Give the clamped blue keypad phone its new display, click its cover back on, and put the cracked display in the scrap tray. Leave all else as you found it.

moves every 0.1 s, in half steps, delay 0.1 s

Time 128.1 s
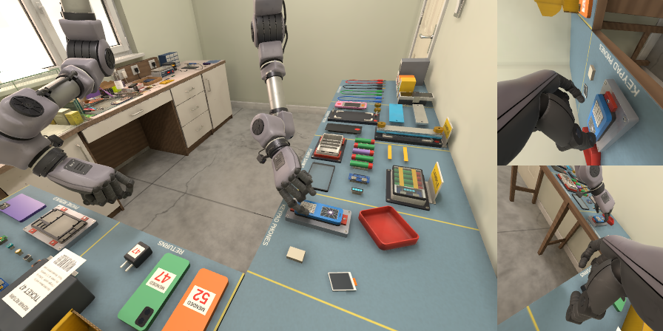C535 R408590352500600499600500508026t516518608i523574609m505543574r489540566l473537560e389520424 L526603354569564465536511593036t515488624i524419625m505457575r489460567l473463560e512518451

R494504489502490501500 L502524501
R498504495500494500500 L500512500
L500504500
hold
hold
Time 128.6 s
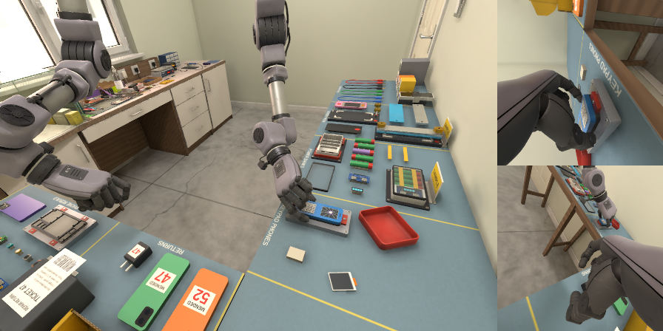C535 R406591349500600500599500517026t516518608i523574609m505543574r489540566l473537560e389520418 L527609354568564465536511593036t515488624i524419625m505457575r489460567l473463560e514519447

hold
Lt500497500i500503500
Lt500495500i500505500
hold
Lt500496500i500505500
Lt500497500i500505500
Lt500501500i500501500
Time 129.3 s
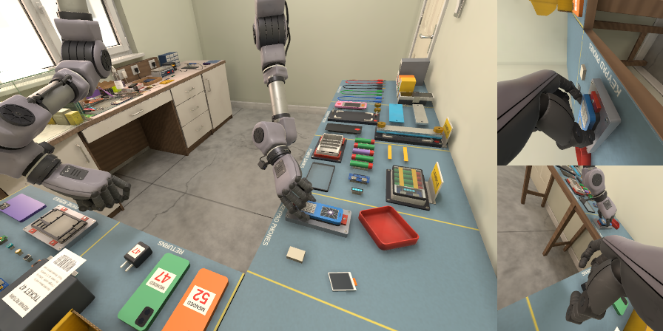C535 R406591349500600500599500517026t516518608i523574609m505543574r489540566l473537560e389520418 L527608354568564466536511593029t515484624i523424626m505457575r489460567l473463560e514519447

Lt501484498i499515497m500500498r500500498l500500499
Lt503467492i498531490m500500497r500500497l500500497
Lt504456484i496541482m500500497r500500497
Lm500500497r500500497l500500497
Lt505456482i496543480m500500497r500500497l500500498
Lt506457483m500500497r500500497l500500498
L499500497501502498500m500500497r500500497l500500498
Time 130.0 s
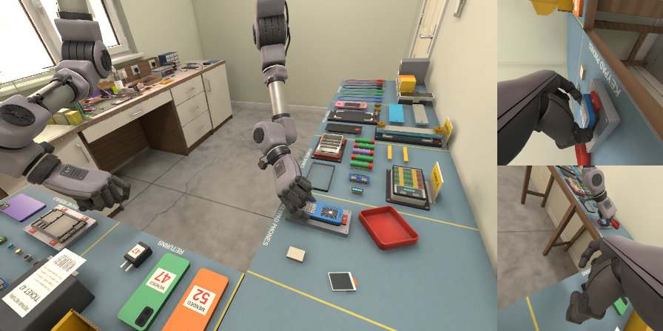C535 R406591350500600500599500517026t516518608i523574609m505543574r489540566l473537560e389520418 L527609354568564466536511593025t514481624i523426625m505456570r489460562l473463556e514519447

hold
L501498498m500500497r500499497l500499498
L501496498
L499494497m500500497r500499498l500499498
L499492497
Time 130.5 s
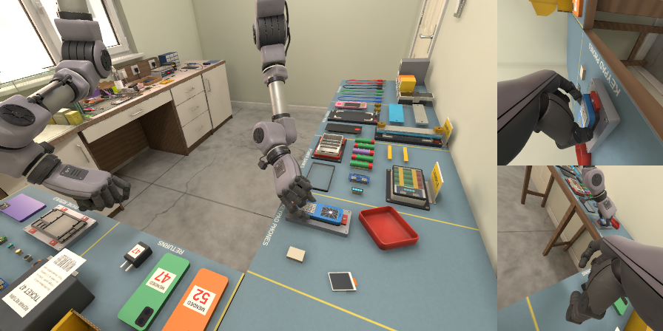C535 R406591350500600500599500517026t516518608i523574609m505543574r489540566l473537560e389520418 L527608354568564465536511592025t513480624i523426625m505456566r488459558l473462553e514519447

L501488498t509458483m500499498r500499499l500499499
L501484503
L499472502
L500454500t511458483m500499499r500499499l500499499
L500442500
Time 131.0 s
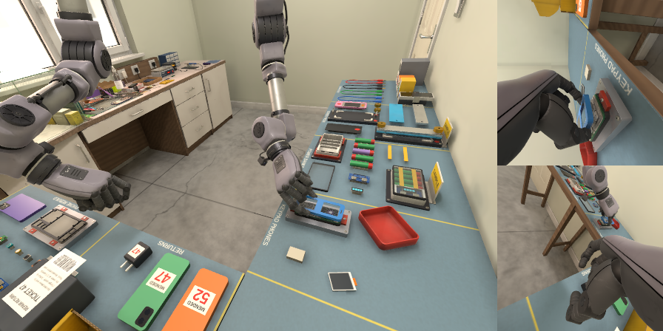C535 R406591349500600500599500517026t516518608i523574609m505543574r489540566l473537560e389520418 L527605354568564465537511592025t511480624i523425625m505455563r488458556l472461552e513519451

L500438500
L500446500
L500460500
L500478500
hold
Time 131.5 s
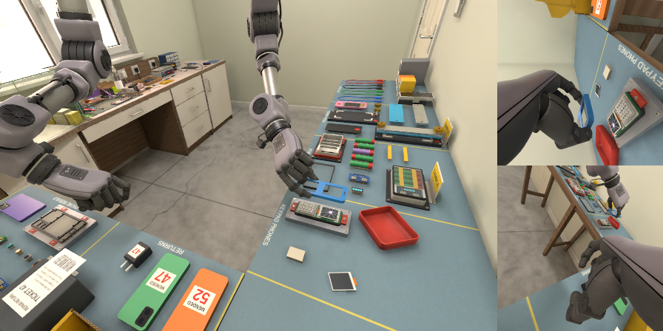C535 R406591349500600500599500517026t516518608i523574609m505543574r489540566l473537560e389520418 L527590354568564465537511592025t513480624i523425625m505455562r488457556l472460551e509516460

hold
hold
B500502502
Lt511458483i497545479 B501506510
B503511522
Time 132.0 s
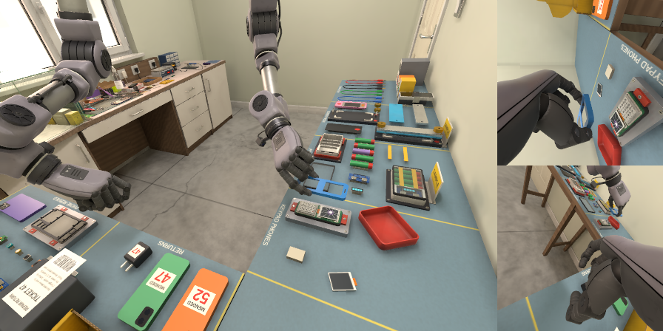C535 R407591349500600500598500517026t516518608i523574609m505543574r489540566l473537560e390520418 L527589354569564466536511593025t513480624i523425625m505455562r488457556l472460551e509515460

B505517534
B506522544
B506527553
B507531561
B507534567
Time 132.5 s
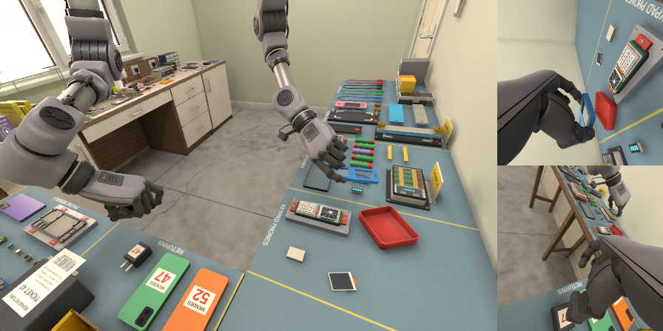C535 R433591341500600500594500533026t516518608i523574609m505543574r489540566l473537560e403520407 L551589365573564477521511597026t517481624i523425625m505455562r488457556l472460551e516515466

B508537572
B508539576
Lt505457483 B508540578
B508539577
B508538575
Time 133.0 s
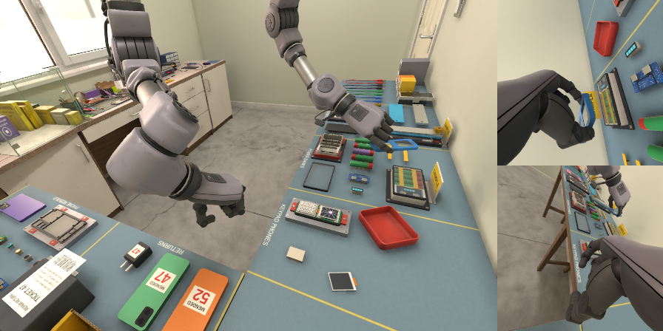C535 R482591336500600500581500558026t516518608i523574609m505543574r489540566l473537560e434520392 L589589393577564498493511599026t515480624i523425625m505455562r488457556l472460551e526515479

B508536571
B508533565
B507530559
B506525550
B505521542
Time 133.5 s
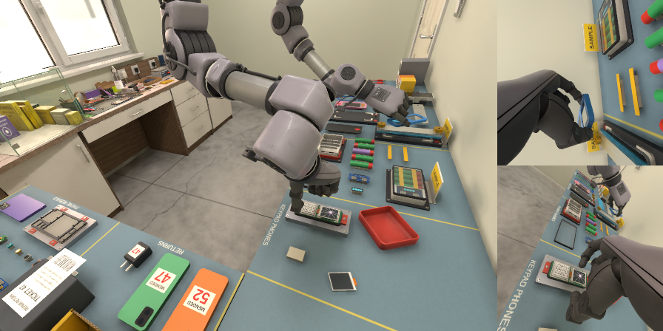C535 R522591343500600500566500575026t516518608i523574609m505543574r489540566l473537560e466520385 L613588422575564516471511595025t514480624i523425625m505455562r488457556l472460551e532515494

B504515531
B502509519
B501504508
hold
Lt509457483
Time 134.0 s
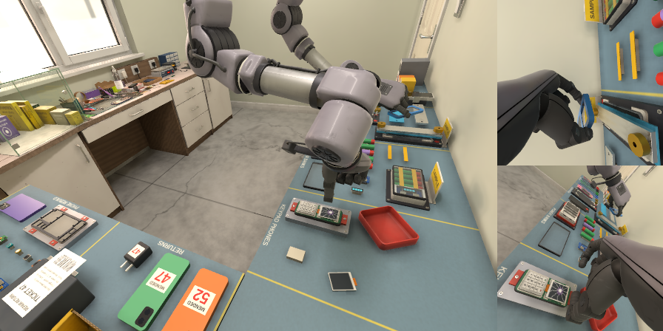C535 R539591349500600500558500582026t516518608i523574609m505543574r489540566l473537560e479520385 L620589437573564524461511591025t514480624i523425625m505455562r488457556l472460551e533515500

hold
hold
hold
R500516500 Lt508460485i497542482
R500536500 Lt507465488i497537486
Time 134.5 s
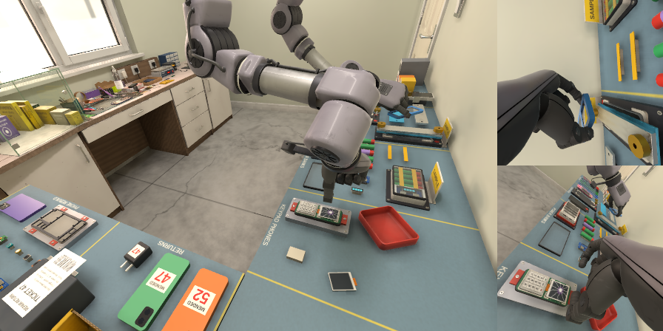C535 R539592349500600500558500582026t516518608i523574609m505543574r489540566l473537560e478520385 L620589437573564524461511591026t515480624i523425625m505455562r488457556l472460551e533515500

R502554501 Lt507469490i497534488
R502564501 Lt505471492i497531490
R500562500 Lt505473493i498529491
R500550500 Lt504474493i498527492
R500536500 Lt504475494
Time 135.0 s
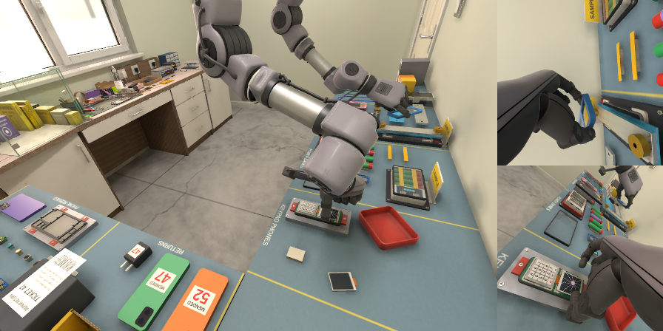C535 R539607349500600501558500582026t516518608i523574609m505543574r489540566l473537560e485520383 L620589437573564524461511591027t517482624i523426625m505455562r488457556l472460551e533515500

R500526500 Li498525493
R500512500 Lt503476494
hold
R499500502 Lt502477495i498524494
hold
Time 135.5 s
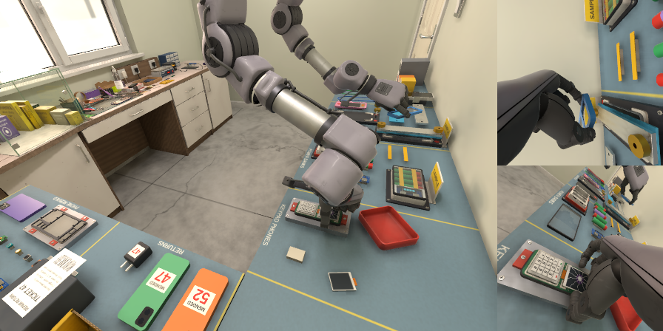C535 R539611349500600500558500582026t516518608i523574609m505543574r489540566l473537560e488519381 L620589437573564524461511591027t517482624i523425625m505455562r488457556l472460551e533515500

Rt500503500i500498500
Rt500507500i500495500
hold
Ri500495500
Rt500498500i500495500 Li498523494
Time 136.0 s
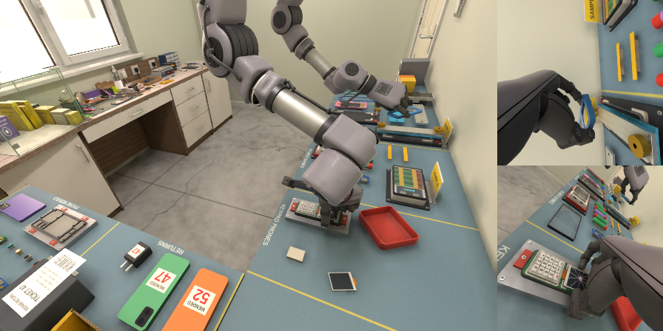C535 R538611349500600500558500582019t516523609i523570609m505543574r489540566l473537560e488520381 L620589437573564524461511591027t516483624i523426626m505455562r488457556l472460551e533515500

Ri500499500
Rt500501499i500498499m500500499r500500499l500500499
Rt500504499i500498499m500500497r500500497l500500498
Rt500505499i500496499l500500497
R500496500m500500497r500500497
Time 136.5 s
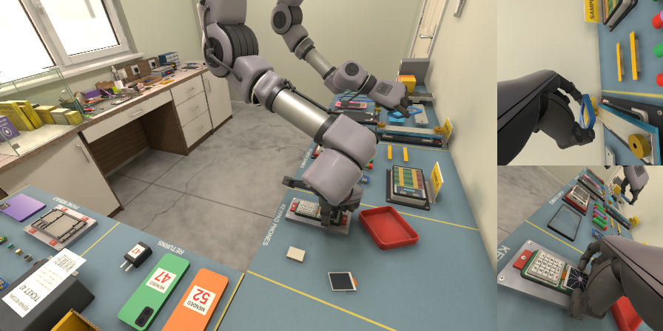C535 R539611349500600500558500582018t516522608i523567609m505544572r489540564l473538558e488520381 L620589437573564524461511591027t516483624i523426626m505455562r488457556l472460551e533515500

R500490500i500495498m500500497r500500497l500501498
R503476499t501505499i500494498m500500497l500501498
R510462496496502500500t501506499m500500497r500501498
R534462486485508505500
R559472477477512508500t501508497i499492497m500500497r500501498l500501498
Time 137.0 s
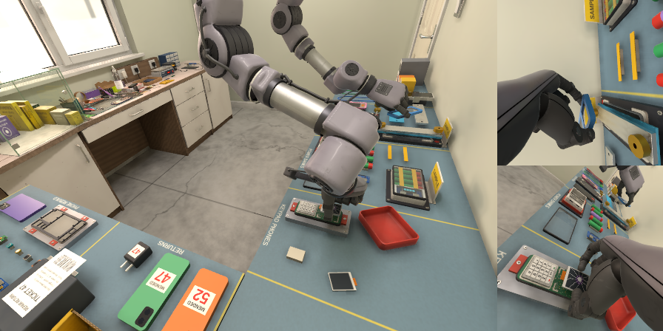C535 R540605348499600497559503581018t515522609i523567610m505544568r489541561l473538555e486520383 L620589437573564524461511591027t516483624i523426626m505455562r488457556l472460551e533515500

R581486466477512508500
R588498460482508508500t501510496i499491496m500501497r500501497l500501498 Lt502477495
R582506463487506505500
R566508471492504503500i499490496m500501498r500501498l500501498
R545508480
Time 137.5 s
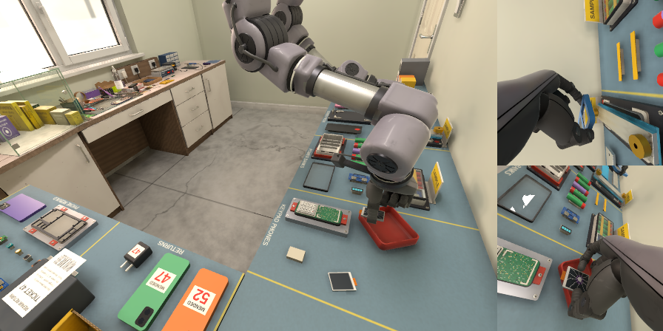C535 R561604339492598482565519574018t515523609i523567610m505545564r488542557l472540553e503518383 L621588437573564524461511591027t515482624i523426626m505455562r488457556l472460551e533515500

R530506484
R516504492498500499500
hold
R499500502
hold
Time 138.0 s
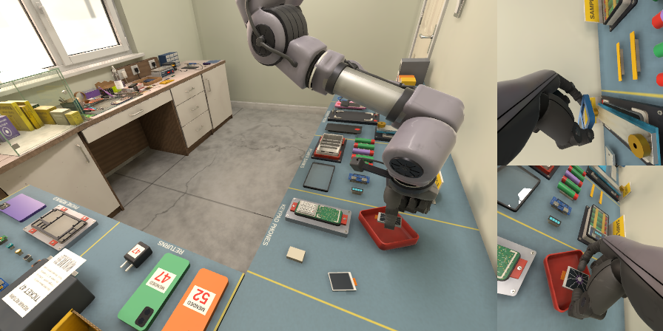C535 R567605336492598480565520573018t515523609i523567610m505545563r488543557l472540551e512515379 L620589437573564524461511591027t514482624i523426626m505455562r488457556l472460551e533515500

R500502500
R500512500
R500522500
R498532499
R498536499500502500500
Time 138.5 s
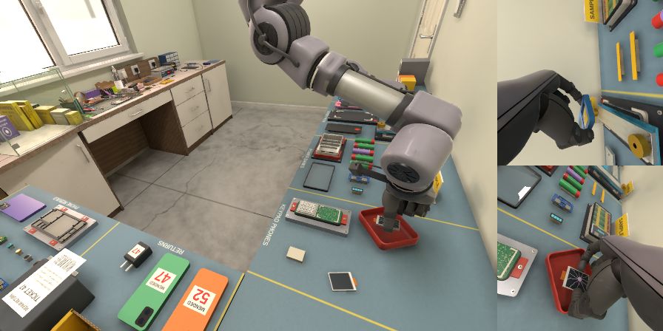C535 R567608336492598480565520573018t515523609i523567610m505545563r488543557l472540551e513514377 L620589437573564524461511591027t514482624i523426626m505455562r488457556l472460551e533515500

R500530500
R500520500
R500510500
hold
hold
